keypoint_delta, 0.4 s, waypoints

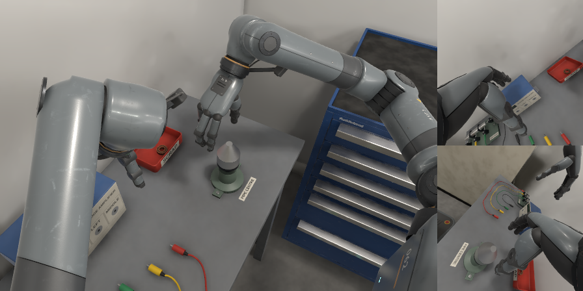R 14 589 535, -1 100 0, -63 0 -78, 85, tips 17 -4 124, 28 97 125, 6 97 125, -13 40 67. L -177 483 356, 0 100 0, 85 0 -53, 96, tips 17 13 122, 29 -106 123, 6 -107 125, -18 -107 121. Base. Camera 1633, 1 77 64, 100 -1 0

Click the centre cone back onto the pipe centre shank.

R454487502504500504498501497t500500500i500500500m500501500r500500500 L498501500501500501501500501 B500500500
